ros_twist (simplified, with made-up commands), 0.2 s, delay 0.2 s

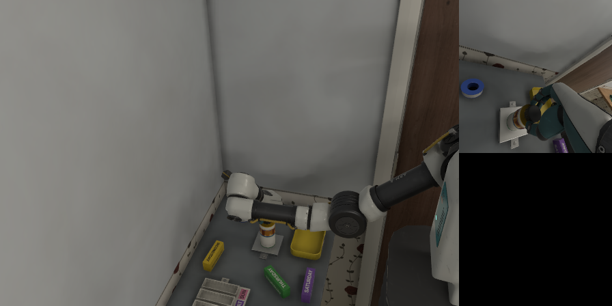R 509 -293 930, 0 -1 -100, -59 -81 1, 32, tips 15 22 124, 24 69 125, 6 70 125, -10 40 66, -21 39 59. Base. Camera 232 737 1932, 29 -77 -57, -95 -31 -7

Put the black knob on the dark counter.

twist: {linear: {x: 0.002, y: 0.001, z: 0.016}, angular: {x: 0.01, y: -0.02, z: 1.01}}
gripper: {position: 0.014}
thumb: {thumb_x: 0.011, thumb_y: 0.133, thumb_z: -0.045}
index: {index_x: -0.007, index_y: -0.048, index_z: -0.016}
middle: {middle_x: 0.000, middle_y: -0.041, middle_z: -0.021}
ring: {ring_x: 0.000, ring_y: 0.002, ring_z: -0.011}
little: {little_x: 0.000, little_y: -0.001, little_z: -0.008}
cmd_vel: {linear: {x: 0.000, y: 0.000}, angular: {z: 0.00}}
